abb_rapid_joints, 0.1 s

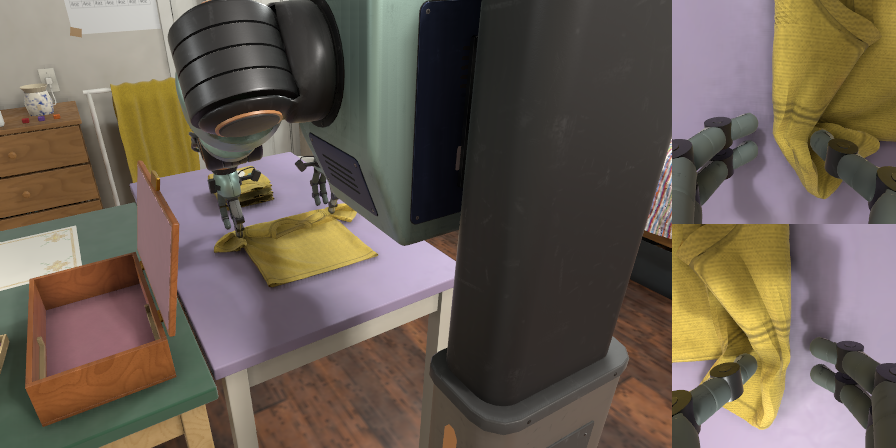R joints 56 -9 26 -4 -80 8, 666 -131 32, 3 3 -100, 100 1 3, 40, tips 0 -29 146, 12 27 147, -12 28 147. L joints 58 -10 22 -3 -80 9, 660 120 32, 0 -4 -100, -100 -1 0, 39, tips 0 29 145, 12 -28 147, -12 -27 147. Torso joints 721. Base. Camera -369 362 563, 79 -40 -46, -46 -89 -3
T_ROB_R: MoveAbsJ [56.4,-9.3,25.7,-3.5,-80.4,7.8], vmax, fine, tool0;
T_ROB_R: g_MoveTo 39.8;
T_ROB_R: Set_thumb [0.0,-29.2,145.9];
T_ROB_R: Set_index [11.5,27.4,146.8];
T_ROB_R: Set_middle [-11.5,27.9,147.1];
T_ROB_L: MoveAbsJ [58.1,-10.1,22.2,-3.2,-80.2,9.4], vmax, fine, tool0;
T_ROB_L: g_MoveTo 39.2;
T_ROB_L: Set_thumb [0.0,28.9,145.4];
T_ROB_L: Set_index [11.5,-27.5,146.9];
T_ROB_L: Set_middle [-11.5,-27.4,146.6];
Set_torso [720.6];
Set_base [0.0,0.0,0.0];

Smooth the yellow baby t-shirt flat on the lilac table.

T_ROB_R: MoveAbsJ [55.3,-9.3,29.0,-3.6,-82.4,7.7], vmax, fine, tool0;
T_ROB_R: g_MoveTo 40.0;
T_ROB_R: Set_thumb [0.0,-29.4,145.9];
T_ROB_R: Set_index [11.5,27.6,146.7];
T_ROB_R: Set_middle [-11.5,28.0,147.1];
T_ROB_L: MoveAbsJ [56.6,-10.3,26.2,-3.6,-82.6,9.4], vmax, fine, tool0;
T_ROB_L: g_MoveTo 39.0;
T_ROB_L: Set_thumb [0.0,28.5,145.3];
T_ROB_L: Set_index [11.5,-27.7,146.9];
T_ROB_L: Set_middle [-11.5,-27.6,146.6];
Set_base [0.1,0.1,0.0];
